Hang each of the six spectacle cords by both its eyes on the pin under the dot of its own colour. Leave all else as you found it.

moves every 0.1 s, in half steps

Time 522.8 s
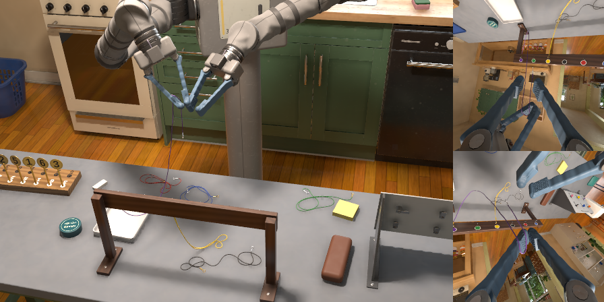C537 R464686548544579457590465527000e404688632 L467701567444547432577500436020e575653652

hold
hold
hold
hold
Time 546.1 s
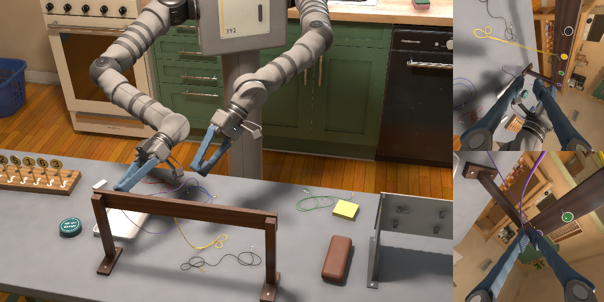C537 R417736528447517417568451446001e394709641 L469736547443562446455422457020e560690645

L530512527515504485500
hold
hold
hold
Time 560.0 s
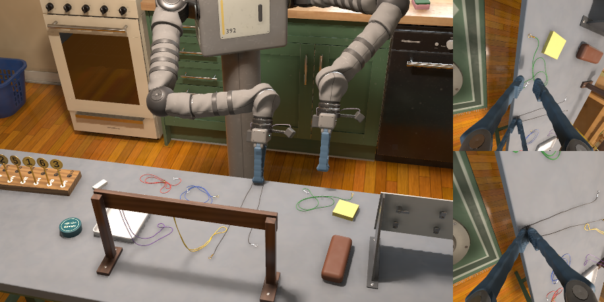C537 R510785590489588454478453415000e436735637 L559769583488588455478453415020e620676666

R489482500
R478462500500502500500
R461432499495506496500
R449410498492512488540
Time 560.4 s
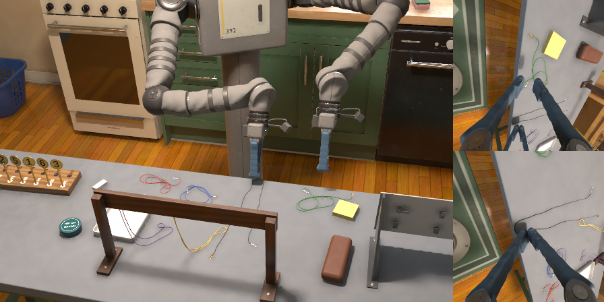C537 R506778591489588453476452415000e433733637 L559769583488588455478453415020e620676666

R439392486485522474540
R435384473479532461540 L497500501
R434378460478540448540 L478504506
R435376452478544439522 L454508511
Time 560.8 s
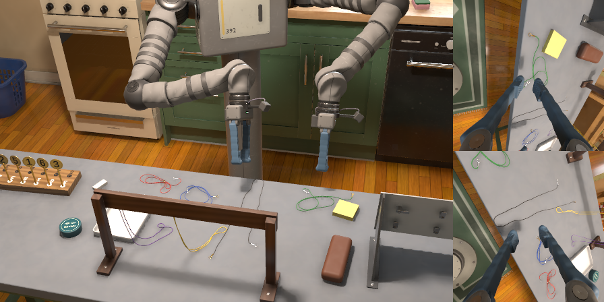C537 R496760587500584445451452427049e419728637 L557770584488588454478453415020e620676666

R438374446481546430500 L419514519
R438376446486544423500 L391518524e435500454
R441378450493540422500 L371522529
R444386453499534424500 L364522531
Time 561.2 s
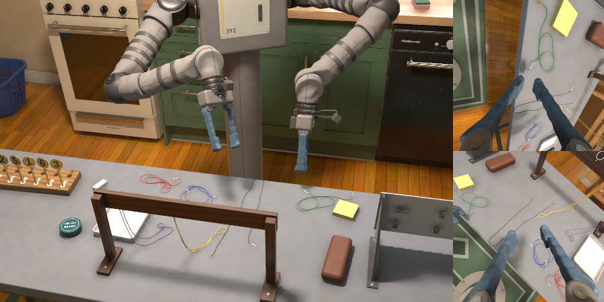C537 R487742579516577438422471444051e402724642 L543772587488588455478453415020e611676660

R455406462501526435500 L363522533
R466430471503518451500 L365524533
R481458483501510470500 L375528531
L392532527
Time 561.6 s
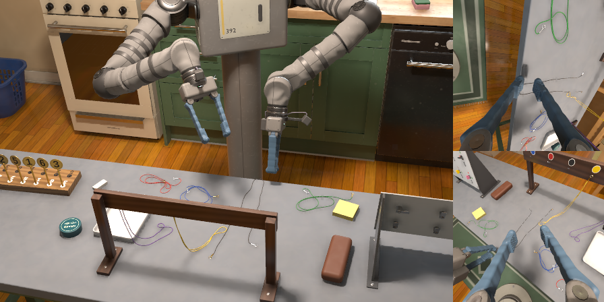C537 R481729574531570436411498454051e393722647 L521776592488588455478453414020e596679652

R497494497 L421534518
L452532513
L476532505
L490534503
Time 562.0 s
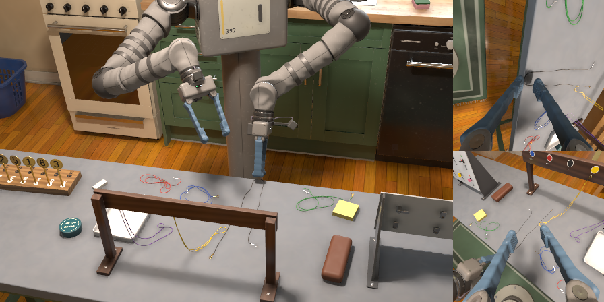C537 R480728573532569436411500455051e393722647 L511782595488588455478453414020e587683649

L498532499
L500528500
L499520502
L500512500500500500480
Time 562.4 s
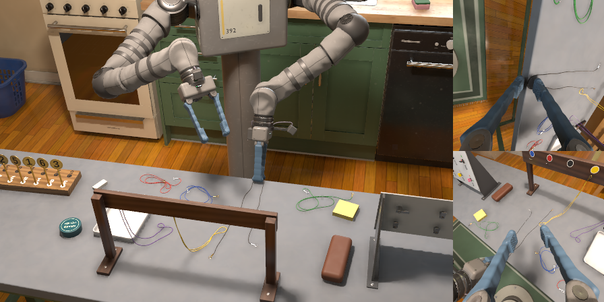C537 R480728573532569436411500455051e392722647 L510786595488588455478453415020e586687648

L500508500
hold
hold
hold
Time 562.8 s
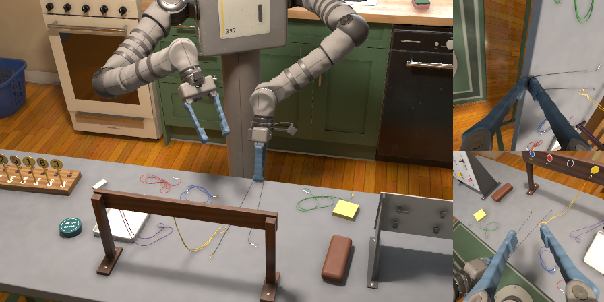C537 R480728573532569436411500455051e393722647 L510787594488588454478453415003e586687648

hold
hold
hold
hold
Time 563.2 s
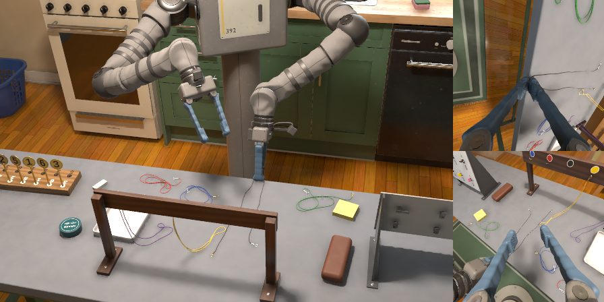C537 R480728573532569436411500455051e393722647 L510787595488588454478453415000e586687648

hold
L500498500
L500492500e498486499
L498478495
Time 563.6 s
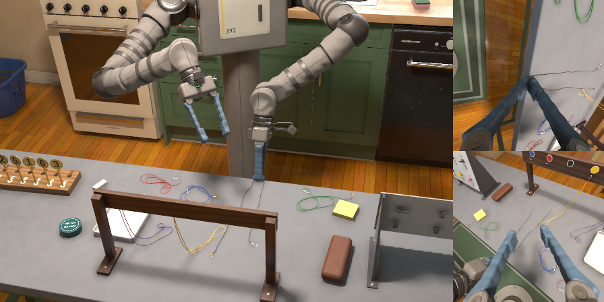C537 R480728573532569436411500455051e393722647 L510786595488588455478453414000e586687648

L498466484
L493456458497504501500
L487452432495506502500
L481446404493508501500
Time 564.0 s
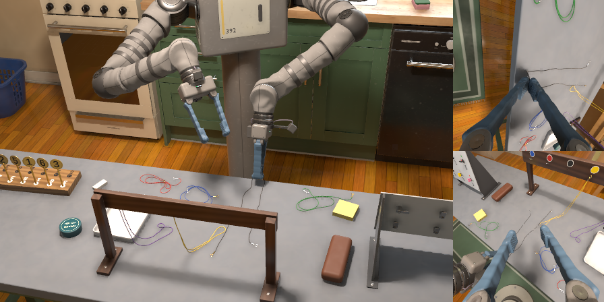C537 R480728573532569436411500455051e393722647 L510781590487588454477452415000e585683648

L478444385492510503500
L475444375492510503500
L474444373492510503500
L475438375490512503500
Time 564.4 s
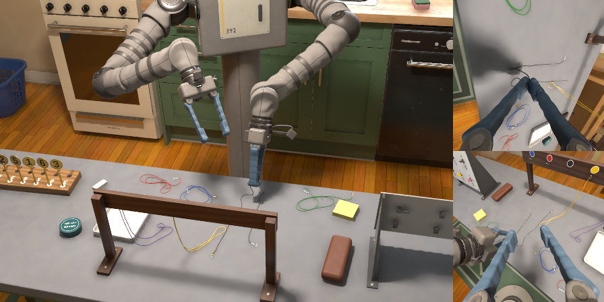C537 R480728573532569436411499455051e393722647 L506772570484586452473449418000e579684647

L477432382490512504500
L482416397487516505500e466502494
L484400411484520507500e479490498
L487384427482524508500
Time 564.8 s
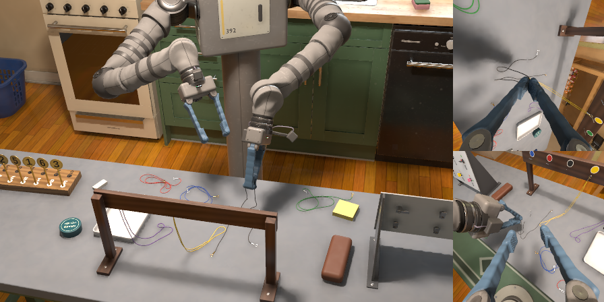C537 R480728573532569436411499455051e393722647 L502757551476582448466443425000e573685646

L492374441479526509500
L505370452478530512500
L522370462476534516500
L542374472475538518500e582500516
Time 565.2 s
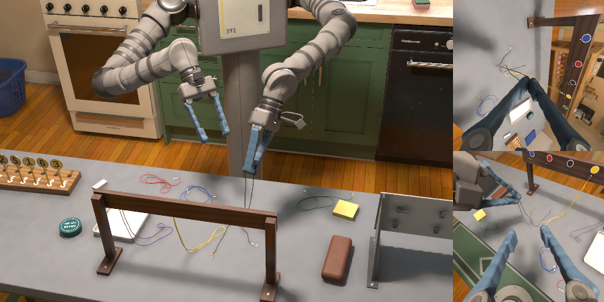C537 R480728573532569436411500455051e392722647 L502738544464575444460434437000e577682646

L556378480474540522500e589512519
L555390486475538520500e579518519
L549404490480534518500e559522515
L535424495486524514500e533512509
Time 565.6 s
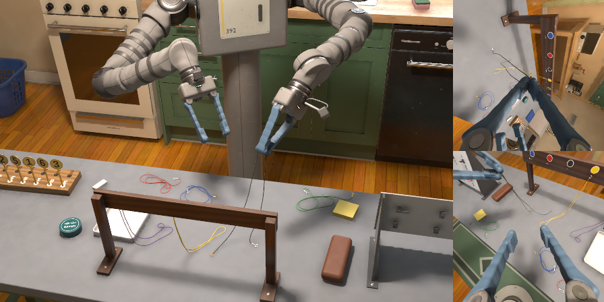C537 R480728573533569436411500455051e392722647 L511718541443562445456421457000e589684649

L519444497
L509456499496506505500
L502462501
L500466500
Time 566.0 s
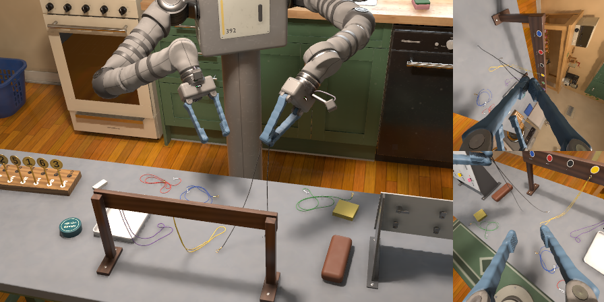C537 R480728573532569436411500455051e393722647 L513711541439559446456419461000e591684650

L500468500
L498468499
L500468500
L500468500
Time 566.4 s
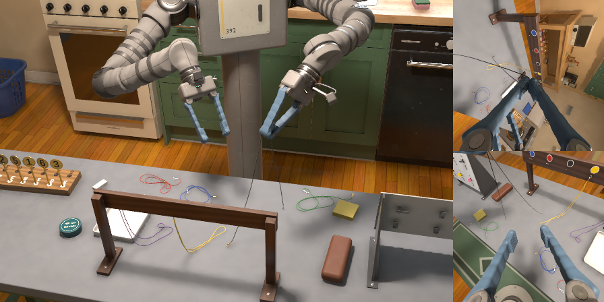C537 R480728573532569436411500455051e393722647 L513706541439559446456419461000e590681650

L500468500
L500468500
L500468500
L500464500
